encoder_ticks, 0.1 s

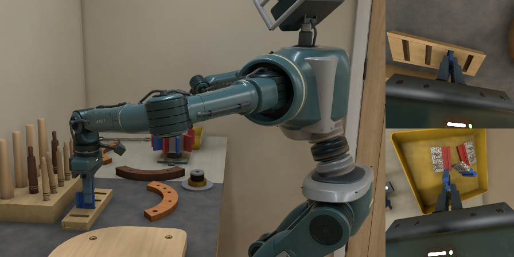R joints 81 43 -91 94 -123 82 28, 561 -256 815, 35 -24 -91, 39 -84 37, 7. L joints 81 74 -93 89 88 -78 -140, 444 461 794, 1 0 -100, -41 91 0, 7. Torso joints 307. Base. Camera -347 1281 1271, 49 -84 -25, -86 -50 1
2968,2537,1008,3114,654,2977,2362,7,2972,2886,986,3062,3044,1163,455,7,307,0,0,2048

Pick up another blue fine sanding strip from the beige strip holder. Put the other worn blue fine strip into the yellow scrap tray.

2970,2536,1002,3115,657,2974,2366,24,3009,2885,941,3062,3054,1172,456,0,306,0,0,2048
